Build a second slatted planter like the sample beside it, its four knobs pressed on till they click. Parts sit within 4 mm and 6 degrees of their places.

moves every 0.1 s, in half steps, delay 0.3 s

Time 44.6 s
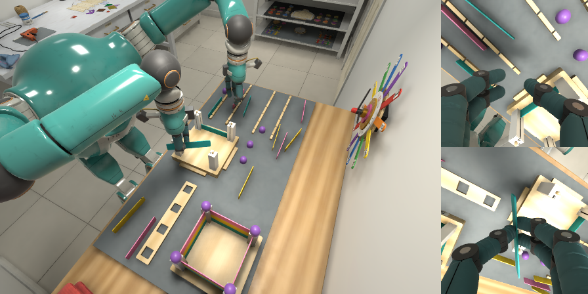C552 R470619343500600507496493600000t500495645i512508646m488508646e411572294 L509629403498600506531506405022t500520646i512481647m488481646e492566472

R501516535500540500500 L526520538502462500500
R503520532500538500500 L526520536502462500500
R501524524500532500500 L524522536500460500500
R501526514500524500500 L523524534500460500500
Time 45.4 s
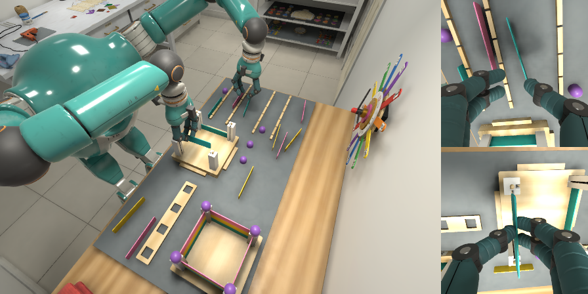C552 R471626356503600507545493589000t500495645i512508646m488508646e416570299 L520638419494600504578507438022t500520646i512481647m488481646e490571483

L514534518500472500500
L506532509500482500500
L502520502500490500500
L500508500
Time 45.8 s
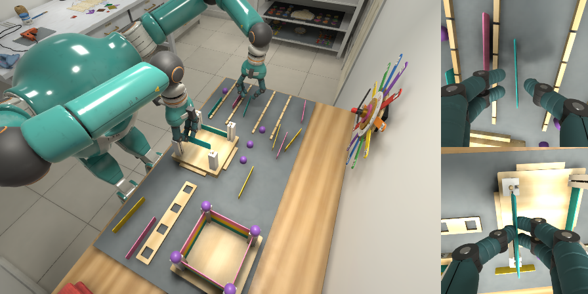C552 R471627356503600507545493589000t500495645i512508646m488508646e416570299 L525645425493600503592508462022t500520646i512481647m488481646e489574486

hold
hold
R499504496509500496500 L498510500t500495500i500505500m500503501
R497510495517502492500 L496522499t500494500m500504501e500496498
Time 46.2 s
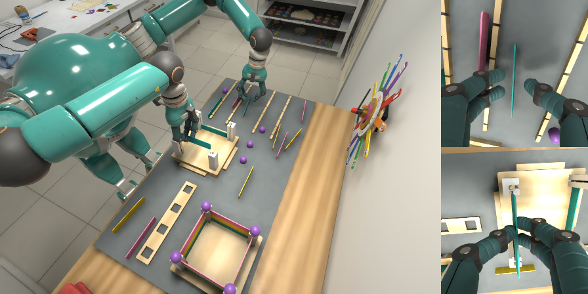C552 R471627356503600507545493589000t500495645i512508646m488508646e416570299 L525649425493600503594508468022t500520646i512481647m488481646e490575486

R497512495513502493500 L494526499t500494500i500506500
R500512498 L498522498t500494500i500506500m500506500
R502510502 L498520502t500494500i500506500m500506500
R500512502 L500514502t500494500i500506500m500506500
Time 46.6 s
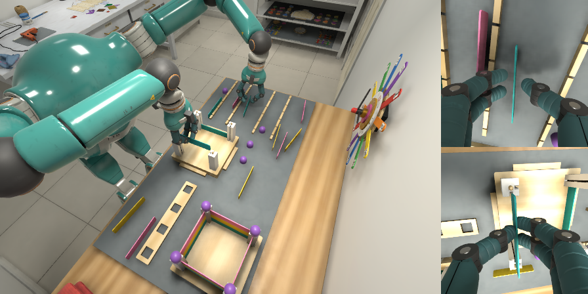C552 R471628355507599514546485588000t500495645i512508646m488508646e414572296 L525652425493600503594508467015t500516646i512485647m488483647e490575486

R498514500 L500508500t500494500i500506500m500506500
R498518498 Lt500495500i500506500m500506500
R500530500e502508498 Lt500497498i500503498m500503498
R502542500t500515493i500488495m500488495e504510499 Lt500491495i500508496m500506497
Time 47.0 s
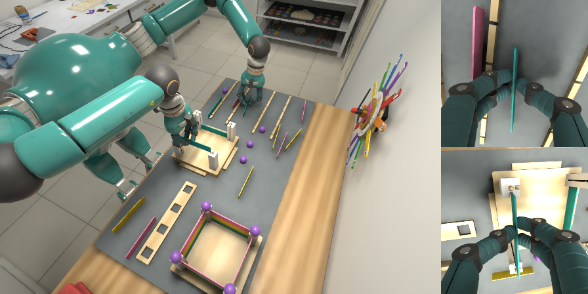C552 R471630356508599514546484587000t500495645i512508646m488508646e413574295 L524655426493600503594508467002t500509646i512491647m488490647e490575486

R502548500e505522495 Lt500485492i500512494m500510495
R500548500e505526493 Lt500484492i500512494m500511495
R500548500e505524495 Li500513494m500512494
R500544500e503520495
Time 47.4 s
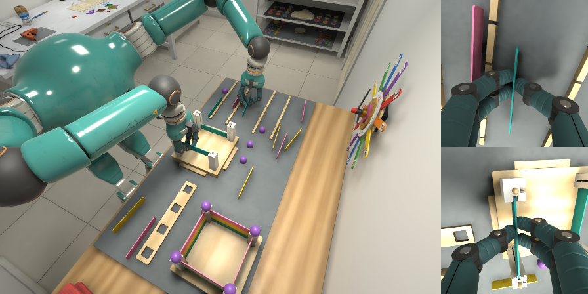C552 R471638356508599514546484587000t500495645i512508646m488508646e414576294 L524656426493600503594508467000t500507645i512493647m488492647e491576485

R500534500e504514499
R500520500
R500508500 L500498500
hold
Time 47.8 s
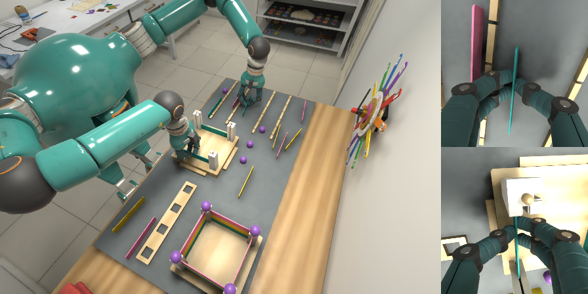C552 R471648355508599515546484587000t500495646i512508646m488508646e415581293 L524656426493600503594508467000t500507645i512493647m488493646e491576485

hold
Rt500511494i500491496m500491496 L500486500
Rt500504498i500497499m500497499 L500470500
Rt500499500i500501500m500501500 L498454500
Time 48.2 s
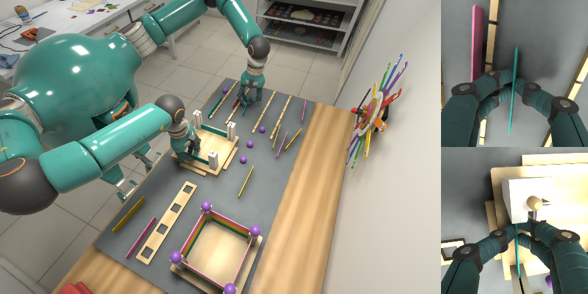C552 R471649355508599514546484587000t500495646i512508646m488508646e416582293 L524655426493600503594508467000t500507645i512493647m488493646e490576486

R500498500t500498500i500502500m500502500 L495442495
Rt500497500i500503500m500503500 L480430482500502500500
R500496500t500496500i500504500m500504500 L461426467500504500500
R500482500t500487500i500511500m500511500 L443434452500506500500e497470484
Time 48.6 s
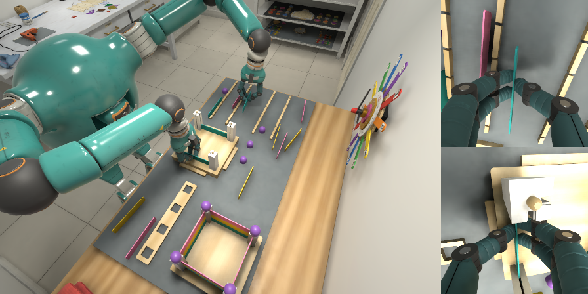C552 R471649355508599514546484587000t500493646i512510647m488510647e416582293 L524648425493600502594508467000t500507645i512493647m488493646e489575487

R500464500t500489500i500508500m500508500 L435446444502506500500e499466476
R500440500i500505500m500505500 L431456441502506500500e506476468
R500422498500498500500 L428462439500506500500e509484465
R497416496500494500500 L426468438
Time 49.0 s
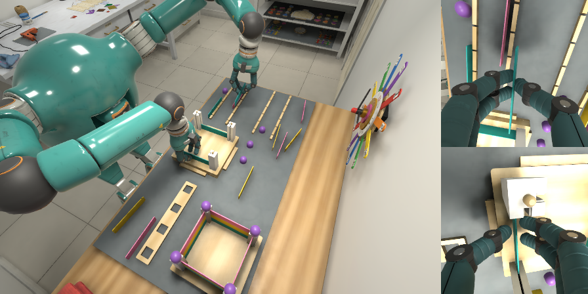C552 R471646356508599514546484587014t500485646i512516647m488516646e415581293 L514633417493600502593507464000t500507645i512493647m488493646e488570486

R493426493498488500500 L425472434500504502500
R481448477498476500500 L425478434500506502500
R470470461498468502500 L423484434498506500500e511484443
R460488453498464502500 L423488432498506500500
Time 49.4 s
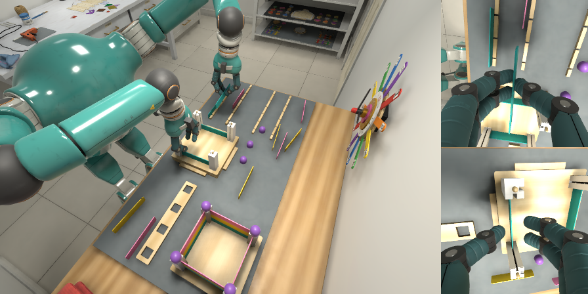C552 R470630355507599515543484589022t500480646i512519647m488519647e413574294 L498625404494600503592507461000t500507645i512493647m488493646e489565478

R459496451498464500500 L423494432500506500500
R459504451498464500500e459504470 L428506437500506502500
R457508452496464501500 L438516445
R457512452496462501500 L460524465498502500500
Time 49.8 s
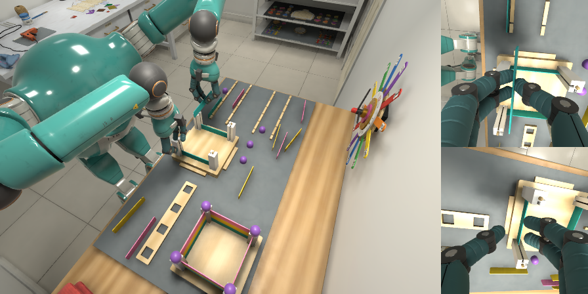C552 R463624347503599515521485597022t500480646i512519647m488519647e407573290 L481622390494600503590507457000t500507645i512493647m488493646e491561465

R459514451498462500500 L480528484498502500500
R462514453498464500500 L495520495
R462516453498464500500
R460518455498464500500 L500500500
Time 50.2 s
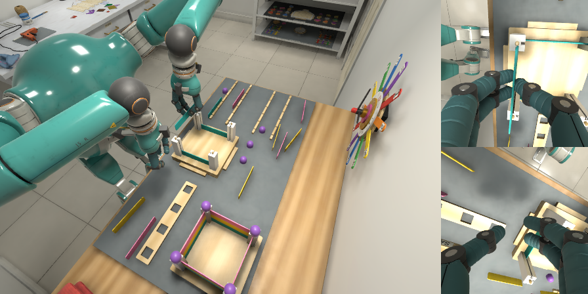C552 R454626336499599513493487599022t500480646i512519647m488519647e398575283 L470626380494600504589507455000t500507645i512493647m488493646e491558451

R460520455498464500500
R460520453496464499500e451508481
R460522455498464498500e450506484
R460524455498464500500e450506486
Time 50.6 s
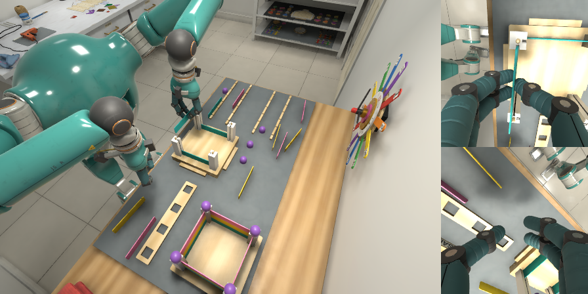C552 R445630327496599511467488594022t500480646i512519647m488519647e388579277 L469628380493600503589508454000t500507645i512493647m488493646e492559450

R462526455498464500500e452512487
R464528456498464498500e451514488
R463530459498462498500e453512491 Lm500511495
R465534460498462498500
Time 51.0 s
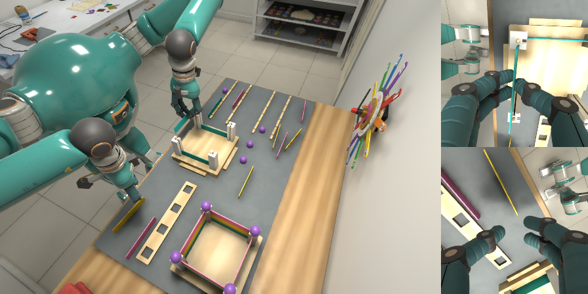C552 R436635317494599508443490581022t500480646i512519647m488519647e377581273 L469628380493600503589508454000t500507645i512493647m488493646e492559450

R470540465498466498500
R481540477500476498500
R492534489500484500500
R497522496
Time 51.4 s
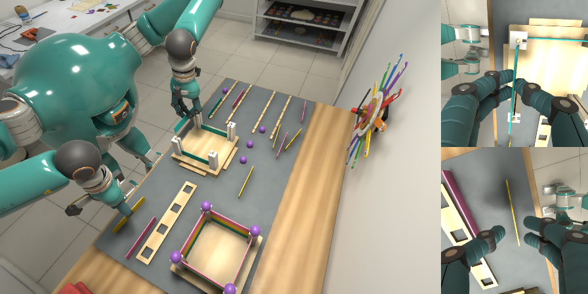C552 R428642308494600505423492563022t500480646i512519647m488519647e366583271 L469628380493600503589508454000t500507645i512493647m488493646e492559450

hold
hold
hold
L500510498500496500500
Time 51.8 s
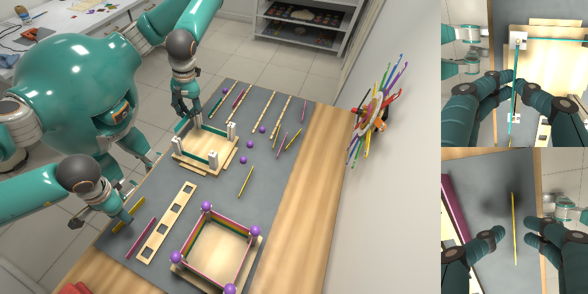C552 R426648305493600504417492554022t500480646i512519647m488519647e363586271 L469628380493600503589508454000t500507645i512493647m488493646e492559450

L501518496500494500500
L502520498500494502500
L500514498
L500514500500500500500
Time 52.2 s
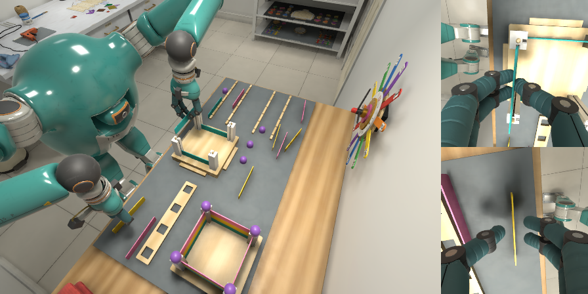C552 R426648306493600504417492555022t500480646i512519647m488519647e363586271 L469629380493600503589508456000t500507645i512493647m488493646e492559450

L500518500
L500530500e503504493
L500540500i500514493
L500546500
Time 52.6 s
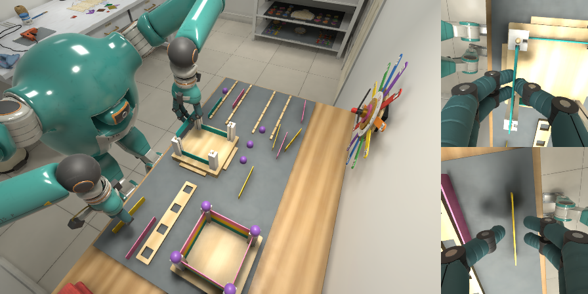C552 R426648306493600504417492555022t500480646i512519647m488519647e363586271 L469632379493600503590508457000t500507645i512493647m488493646e493560449

L500548500
L500548500
L500546498
L500534500
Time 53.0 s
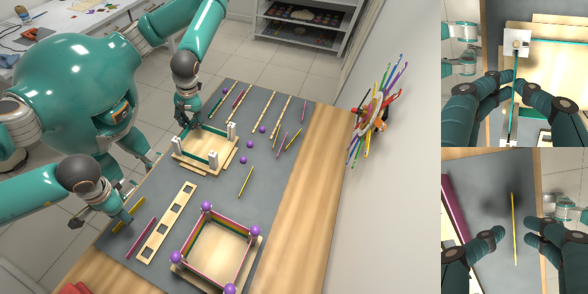C552 R426648306493600504417492555022t500480646i512519647m488519647e363586271 L469641379493600504590508458000t500507645i512493646m488493646e494563448

L500520500
L500508500
hold
hold
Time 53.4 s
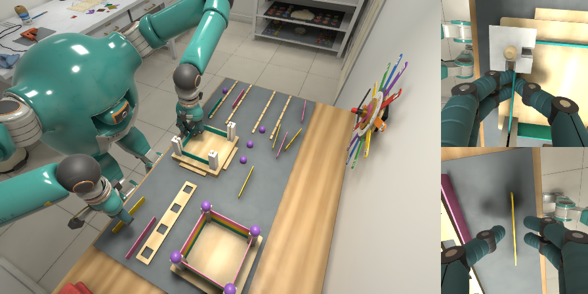C552 R426648305493600504417492555022t500480646i512519647m488519647e363586271 L469650379492600504590508457000t500507645i512493646m488493646e496567445

Lt500489494i500510495m500508497
Lt500496498i500504498m500503499
Lt500501500i500499500m500499500
Lt500502500i500498500m500498500
Lt500503500i500497500m500497500
Lt500504500i500496500m500496500
Lt500511500i500490500m500490500
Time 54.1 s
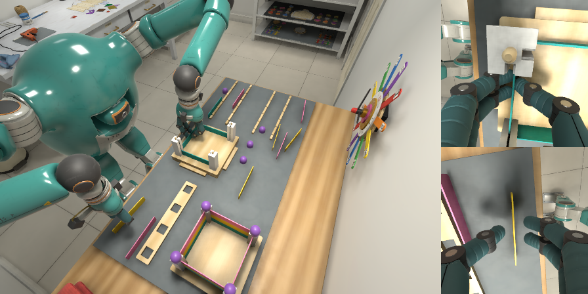C552 R426648306493600504417492555022t500480646i512519647m488519647e363586271 L469650379493600504590508457000t500508645i512492647m488491647e496567445

Lm500492500
hold
hold
hold
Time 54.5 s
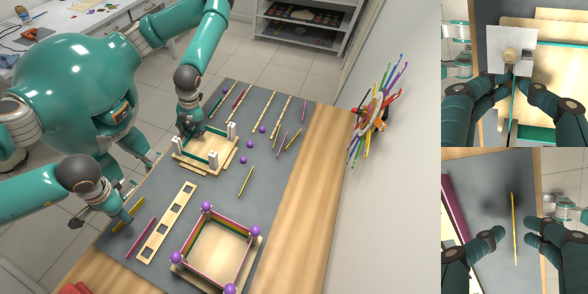C552 R426648305493600504417492555022t500480646i512519647m488519647e363586271 L469650379493600504590508457013t500515645i512486647m488485647e496567445

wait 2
L500498500
L500496500
L500482500
L500464500
L500438500e485468515
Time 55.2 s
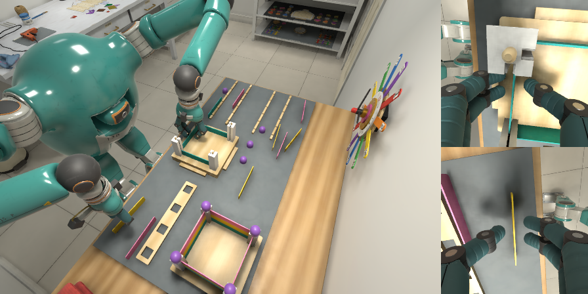C552 R426648305493600504417492555022t500480646i512519647m488519647e363586271 L469650379493600504590508457022t500520645i512481647m488481647e496567445

L500418502
L505408513
L514412528
L528440556
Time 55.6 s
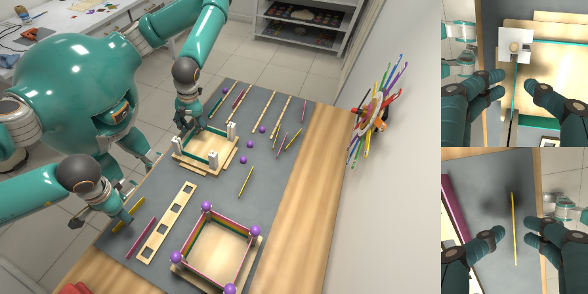C552 R426648306493600504417492555022t500480646i512519647m488519647e363586271 L469643379493600503590508457022t500520645i512481647m488481647e495564447

L539474582
L544500595500502500500e488522602
L546514597e484528599
L546524593502502498500
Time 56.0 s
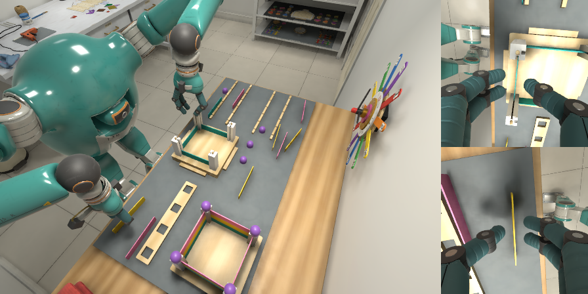C552 R426648305493600504417492555022t500480646i512519647m488519647e363586271 L472625386492600503590508457022t500520645i512481647m488481647e492559458

L543536589
L540546588
L539554582
L532566565
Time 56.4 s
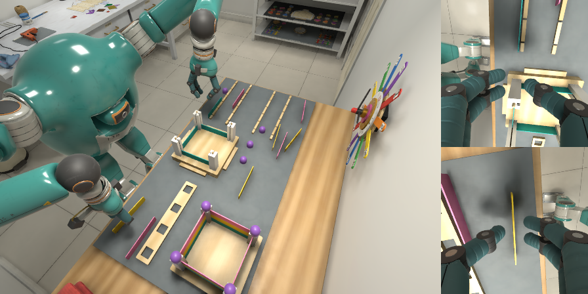C552 R426648306494600504417492555022t500480646i512519647m488519647e363586271 L483627406493600503590508456022t500520645i512481647m488481647e489566480

L522572547
R500500500 L513560526
L506542509
L500522500
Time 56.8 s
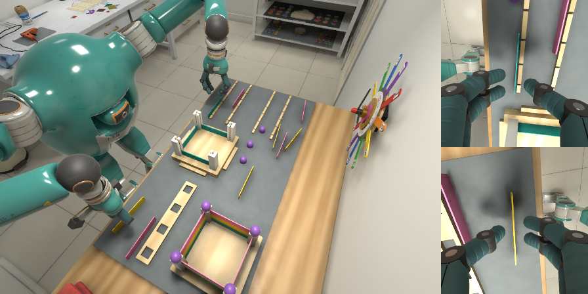C552 R426648306493600504417492555022t500480646i512519647m488519647e363586271 L491639423493600503589508456022t500520645i512481647m488481647e484575496

hold
hold
L500500500
L500502500500502500500t500496500i500504500m500504500
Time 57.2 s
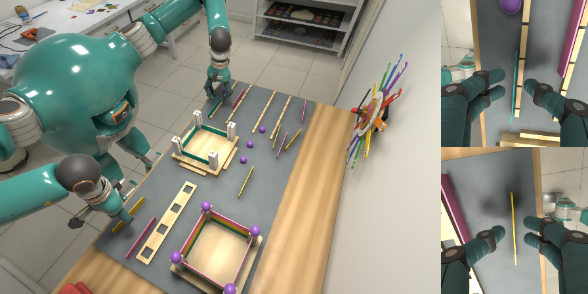C552 R426648306493600504417492555022t500480646i512519647m488519647e363586271 L493649426493600503589508456022t500520645i512481647m488481647e483578498

L500510500t500495500i500505500m500505500
L498520500500502500500i500505500m500505500
L498526500t500495500i500505500m500505500
L498524500t500495500i500505500m500505500
L500520500t500495500i500505500m500505500
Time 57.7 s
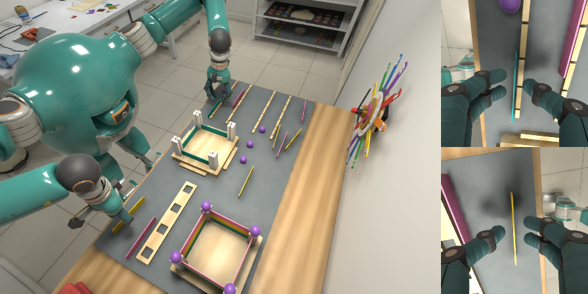C552 R426648306493600504417492555022t500480646i512519647m488519647e363586271 L493650426493600503589508455017t500517645i512484647m488484647e484578498

L500514500t500495500i500506500m500505500
Lt500496501i500506500m500505500
Lt500496501i500506500m500505500
Lt500498499i500502499m500503499
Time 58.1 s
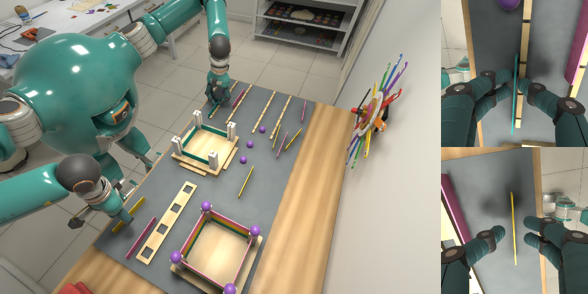C552 R426648306493600504417492555022t500480646i512519647m488519647e363586271 L493655426493600503589507455005t500511645i512489647m488489647e484579497

Lt500492495i500506496m500507496
Lt500487492i500511494m500511494
L494504501t500485492
L494492501
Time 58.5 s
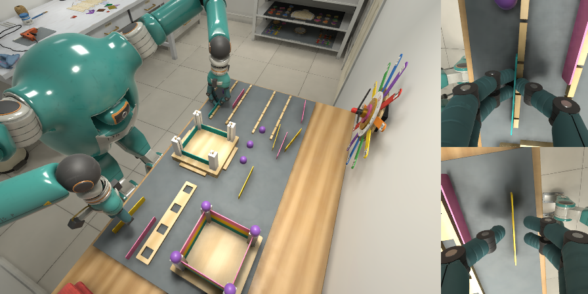C552 R426648306493600504417492555022t500480646i512519647m488519647e363586271 L493655426494600503589507455000t500509646i512493648m488493647e484579497

L494474501
L496450501m500508496
L499434496m500509496e491482504
L504420481
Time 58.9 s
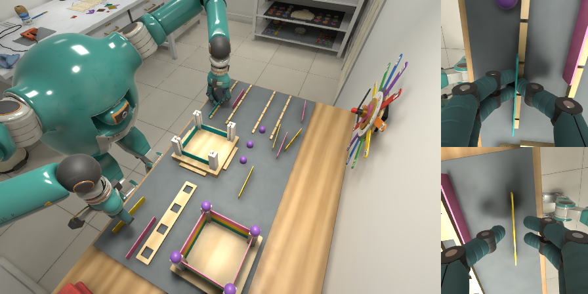C552 R426648306493600504417492555022t500480646i512519647m488519647e363586271 L493654426494600503589507455000t500509645i512495646m488495646e484579497

L506410462
L508418441
L511432422
L514446409e531456410
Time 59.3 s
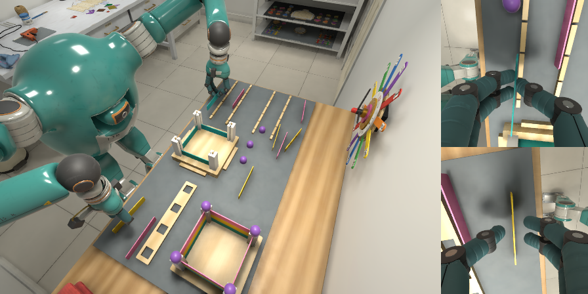C552 R426648306493600504417492555022t500480646i512519647m488519647e363586271 L493641425494600503589507455000t500508644i512494646m488494646e483576497

L514458401e527458403
L516470397e524468399
L515480395e520478398
L515492395e517488394
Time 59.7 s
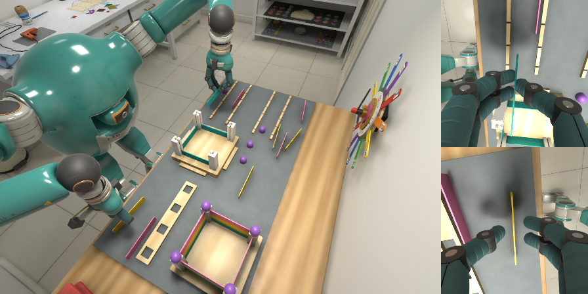C552 R426648306493600504417492555022t500480646i512519647m488519647e363586271 L495625409493600504589508455000t500508644i512494646m488494646e489567482

L515502395e512494398
L514514401498500500500e507500403
L513524414
L509530443
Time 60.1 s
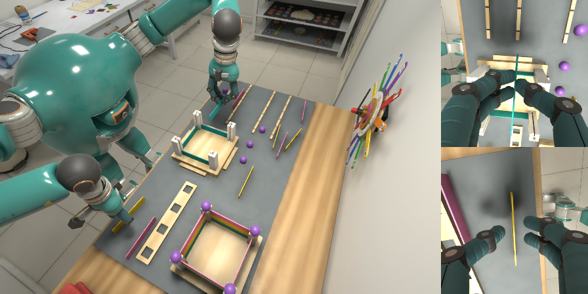C552 R426648306493600504417492555022t500480646i512519647m488519647e363586271 L498621386493600504589508455000t500508644i512494646m488494646e493562459

L505530473
L502520491
hold
hold
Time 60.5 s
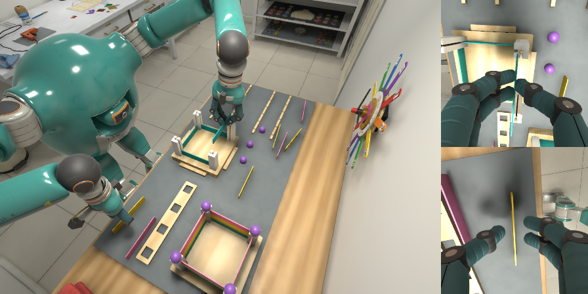C552 R426648305493600504417492555022t500480646i512519647m488519647e363586271 L500625368493600504589508455000t500508644i512494646m488494646e494564441

hold
L498504502496498499500
L496508501491498496500
L498510500
